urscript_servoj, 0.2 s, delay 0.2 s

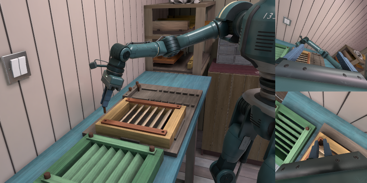R joints 69 14 -61 56 50 -77 26, 672 -111 148, 38 7 -92, 18 -98 0, 15. L joints 82 44 -8 143 -89 84 67, 284 101 574, 60 -78 -18, -70 -62 35, 110. Torso joints 486. Base. Camera 713 720 529, -19 -90 -38, -97 22 -4
servoj([1.2095, 0.2372, -1.0638, 0.9803, 0.8742, -1.3367, 0.4475]) # right
rq_move(220) # right
servoj([1.4324, 0.7605, -0.1435, 2.4959, -1.5497, 1.4693, 1.1650]) # left
rq_move(0) # left
set_torso([0.486])
set_base([0.000, 0.000, 0.0000])

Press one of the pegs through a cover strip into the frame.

servoj([1.2004, 0.2027, -1.0688, 0.9248, 0.8654, -1.2957, 0.4240]) # right
rq_move(255) # right
set_base([0.000, 0.000, 0.0002])
